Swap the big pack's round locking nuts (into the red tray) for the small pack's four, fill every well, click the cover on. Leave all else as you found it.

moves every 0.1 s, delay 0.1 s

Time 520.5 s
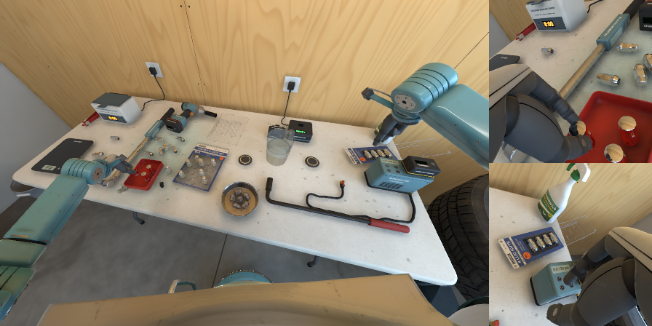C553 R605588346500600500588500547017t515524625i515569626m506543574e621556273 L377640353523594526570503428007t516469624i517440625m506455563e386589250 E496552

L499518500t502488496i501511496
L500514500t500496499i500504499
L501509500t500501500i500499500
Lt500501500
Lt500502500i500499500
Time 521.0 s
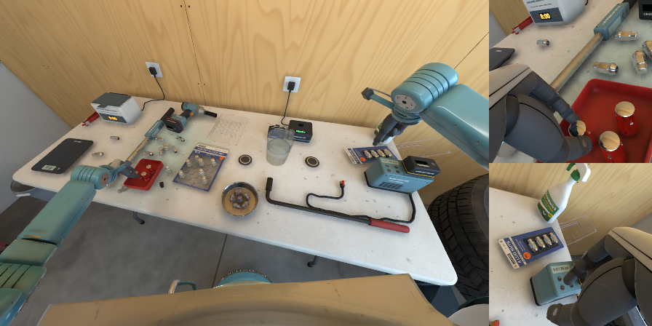C553 R605588346500600500588500547017t515524625i515569626m506543574e620556273 L377646353523594526570503428009t516471624i516438625m506455563e388590251 E496552

Lt500502500i500498500
Lt500503500i500498500
Lt500502500i500498500
Lt500500499
L500499500t500499500i500498500m500500502e497497499
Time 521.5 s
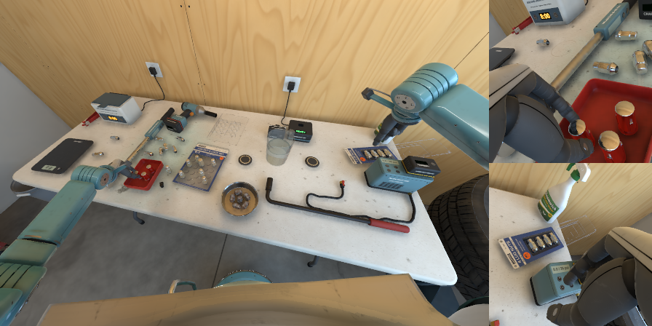C553 R605588346500600500588500547017t515524625i515569626m506543574e621556273 L377646353523594526570503428013t516473624i516435625m506455563e388590251 E496552

L500495500t499500501m500501506
L501489501500501500500i499498500
L510484503500503501500m500500506
L521481506499506503500t500501500i499499500m500500502
L536485511497511505500t500501500m500500502
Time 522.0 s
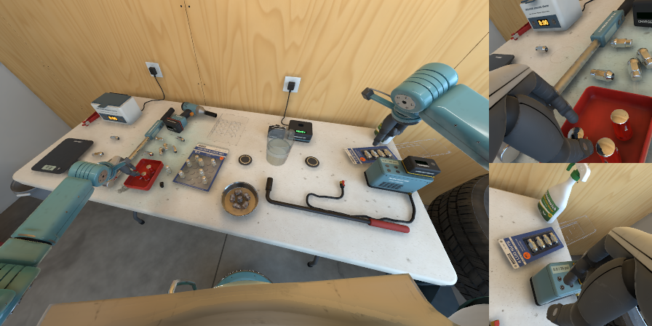C553 R605588346500600500588500547017t515524625i515569626m506543574e621556273 L380641354522594525567504426014t515473625i516433626m506456570e387589251 E496552

L548491514496514506500m500500502
L553495516496516507500
L554497516496517507500m500500502
L555499516496517507500m500500502
L555500516497516507500m500500502
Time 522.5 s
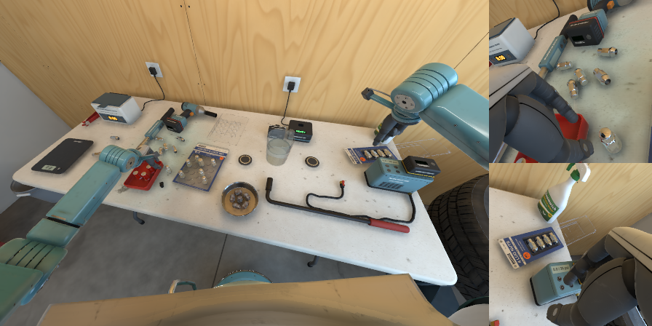C553 R605588346500600500588500547017t515524625i515569626m506543574e621556273 L409637362514598511541505409015t515474625i515433626m506457572e395590263 E496552

L555500516497516507500m500500502
L555501516496517507500e525495529
L555503516496517507500
L552504515496515506500
L541505511497512505500
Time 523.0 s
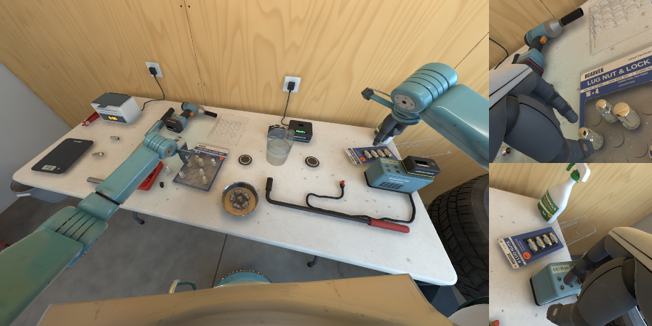C553 R605588346500600500588500547017t515524625i515569626m506543574e621556273 L438639370503600502512501401015t515474625i515433626m507457574e410588278 E496552

L528505508499509504500
L514504504
L505501501500501500500
hold
hold
L499504500
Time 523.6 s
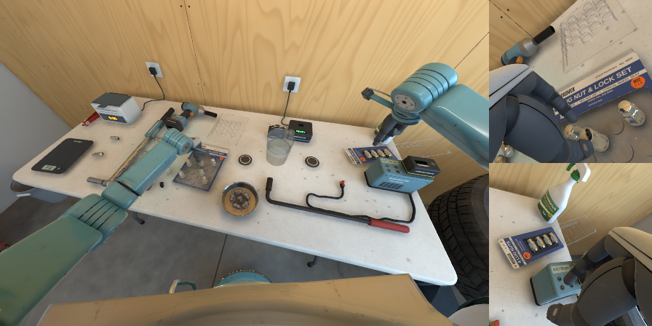C553 R605588346500600500588500547017t515524625i515569626m506543574e621556273 L445640372500600500504500400015t515474625i515433626m507457574e416587281 E496552

L499508501
L499511501
L499512500t500496500i500503500
L499511500t500494500i500505500
L500508500i500506500
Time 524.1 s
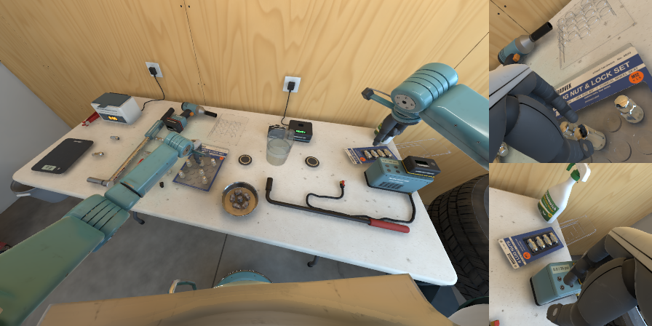C553 R605588346500600500588500547017t515524625i515569626m506543574e621556273 L445645372500600500504500400012t515472625i515434626m507457574e418588281 E496552

L500504500t500495500i500506500
Lt500499500i500502500
Lt500493498i501507498m500500499
Lt501486495i502513495m500500497
Lt501482494i503517494
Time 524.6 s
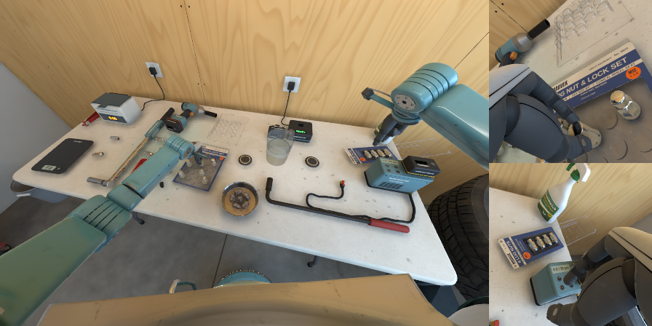C553 R605588346500600500588500547017t515524625i515569626m506543574e621556273 L445646372500600500504500400007t515469625i515438626m507457574e418588281 E496552

Lm500500497
Li503517494m500500497
Lm500500497
L500499500m500500497
L500494500
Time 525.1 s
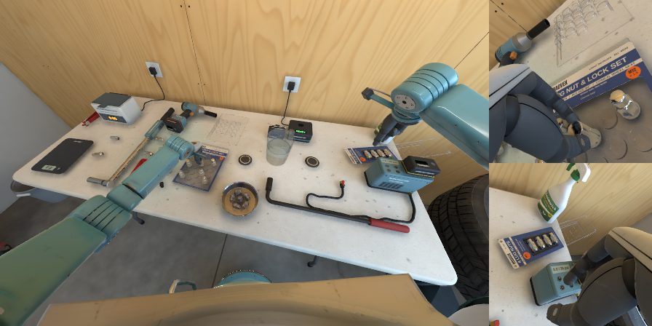C553 R605588346500600500588500547017t515524625i515569626m506543574e621556273 L445646372500600500504500400006t515468624i516439625m507456569e418588281 E496552

L500486500t503483494m500500497
L500474500
L498464500m500500497
L488459499500497500500
L476460497500495500500m500499498e477489500
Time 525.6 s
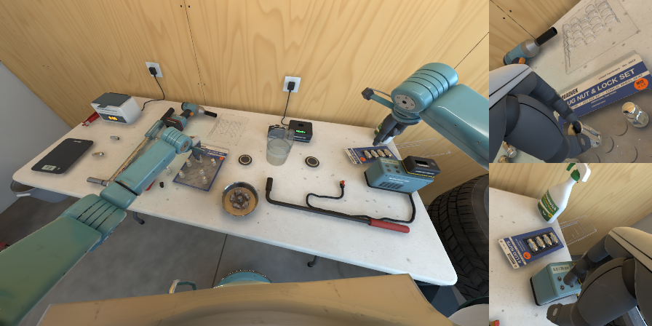C553 R605588346500600500588500547017t515524625i515569626m506543574e621556273 L445636372500600501504501400005t515468624i516439625m507456565e415587281 E496552

L463468495500492500500
L453477493500490500500
L447487492500489500500
L445493493500489500500
L445499493500489500500
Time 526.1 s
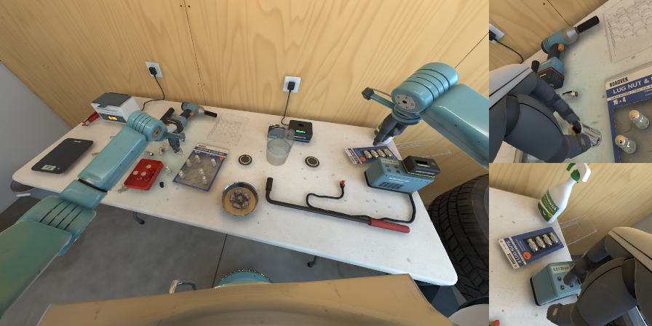C553 R605588346500600500588500547017t515524625i515569626m506543574e621556273 L424621369500600501519501402006t515468624i516439625m507455564e401583277 E496552

L445504492501489500500
L445508492501489501500
L446513492500489501500e484495487
L450519493500489501500
L455526494501490500500
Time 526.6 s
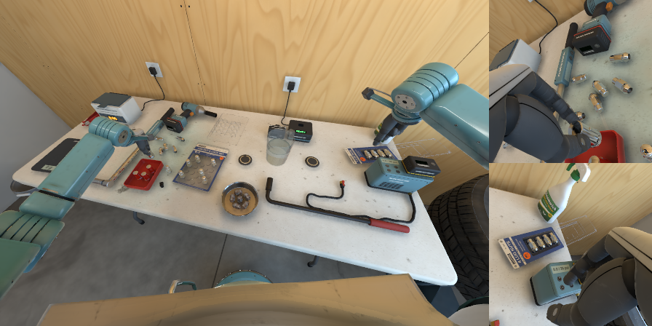C553 R605588346500600500588500547017t515524625i515569626m506543574e621556273 L391625365499600502541502409006t515468624i516439625m507455564e390581269 E496552

L467529495501493500500
L479528497500496501500
L491518499
hold
hold
